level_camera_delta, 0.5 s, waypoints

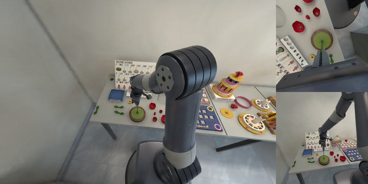R -4 597 386, 0 100 0, -24 0 -97, 5. Base. Head 6 50. Camera 779, 0 77 64, 100 0 0

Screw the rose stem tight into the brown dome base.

R499501500500500500523 B500500500
